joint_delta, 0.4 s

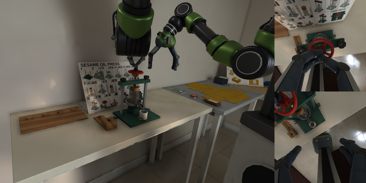R joints -20 11 112 36 -101 129, 477 -5 1129, 0 -1 -100, -8 -100 1, 102, tips 0 -60 145, 12 59 147, -12 59 147. L joints -7 27 85 39 -97 114, 619 85 1105, 0 0 -100, 13 -99 1, 0, tips 0 0 141, 12 -2 143, -12 -1 143. Torso joints 816. Base. Camera -207 314 1242, 91 -27 -31, -26 -96 8

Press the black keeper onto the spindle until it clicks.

R499498506499498503501t500500500i500500500m500499500 L498499519501486513500t500483491i500515493m500516493 B500500500
